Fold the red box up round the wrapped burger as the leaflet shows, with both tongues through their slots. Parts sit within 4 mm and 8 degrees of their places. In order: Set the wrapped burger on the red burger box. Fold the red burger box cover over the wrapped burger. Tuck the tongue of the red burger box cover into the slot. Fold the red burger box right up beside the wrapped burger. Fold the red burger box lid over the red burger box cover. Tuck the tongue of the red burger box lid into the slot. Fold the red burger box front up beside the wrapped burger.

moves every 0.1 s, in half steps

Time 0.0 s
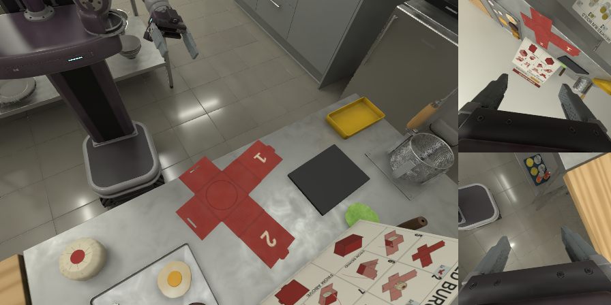C559 R305626322539590479520470407094e305528380 L473621403545530416573542554094e434537451

hold
B501502500
B503508501
L502500500 B507516502
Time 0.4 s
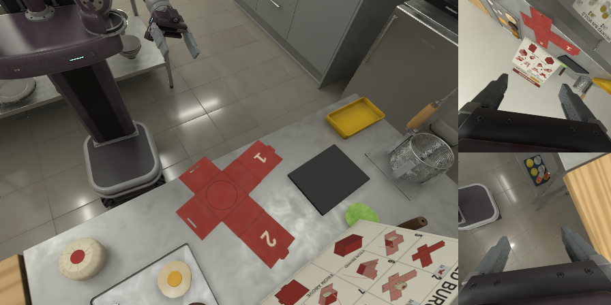C559 R307627322539590480520470407094e306528380 L474621404545529416573541554094e436537451

R506498502 B510524503
B513532503
B516539504
B519545505
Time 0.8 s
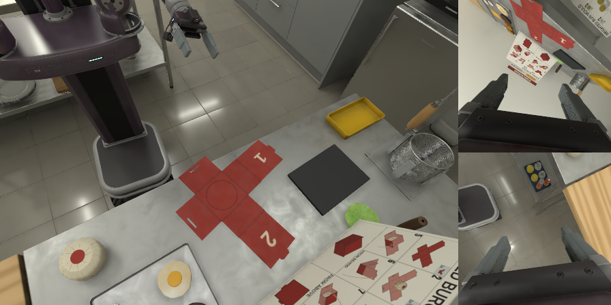C559 R325626322539590480521470407094e321528380 L491621405546530416573542555094e450537452

B521551506
B523556506
B525560506
B526563507
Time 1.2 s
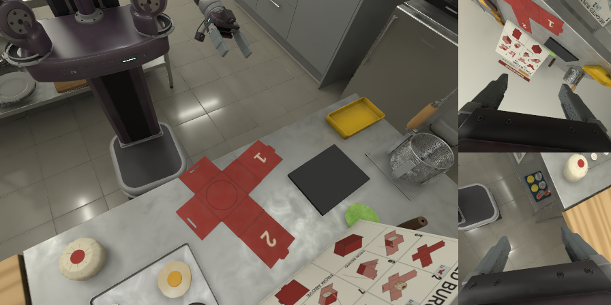C559 R353626322539590481523470407094e347528380 L518621408548530417572542556094e475537454

B526566507
B527567507
B527566507
B527565507
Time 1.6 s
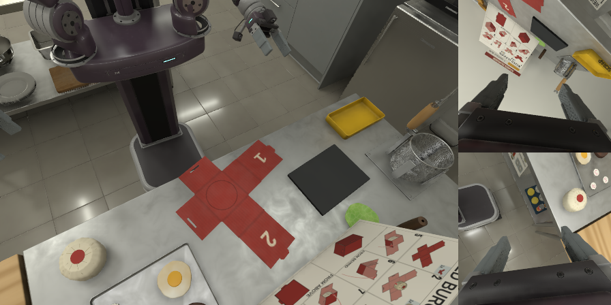C559 R387626323539590482525470408094e379528381 L550621413549530418570542558094e505537458

B526563507
B525560507
L498498502 B523556506
B521551505
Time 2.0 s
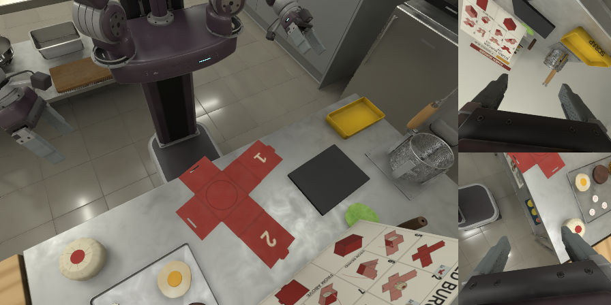C559 R416626325540590482527470408094e408528382 L578621417551530419569542559094e533537461

B518545505
B516538504
B513531503
B510524503
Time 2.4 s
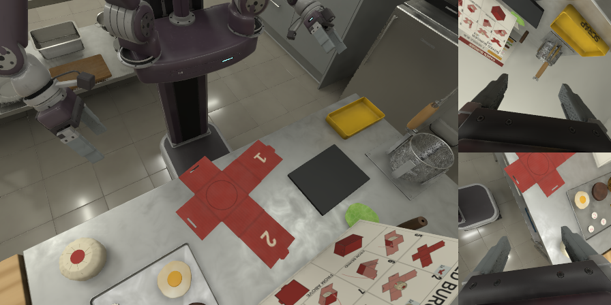C559 R434626326540590483528470409094e427528383 L595621420552530420568542560094e550537464

B506516502
B503508501
hold
hold
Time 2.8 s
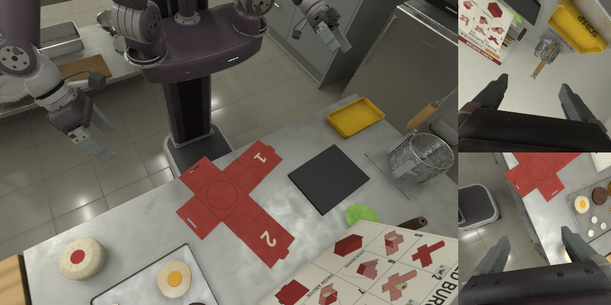C559 R438626326540590483528470409094e432528383 L598621421552530420568542560094e555537465

hold
hold
hold
R500502498500504498500 L496500494504506492500
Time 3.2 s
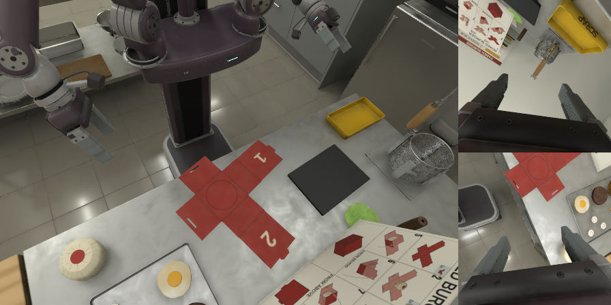C559 R438626326540590483528470409094e432528384 L597621421552530420569541560094e555537465

R496504494500506496500 L490500486512516484500
R494508488500510494500 L479502477519528471500
R492514484500516492500 L471504467527538457500
R489518478500522488500 L465506459533548445500
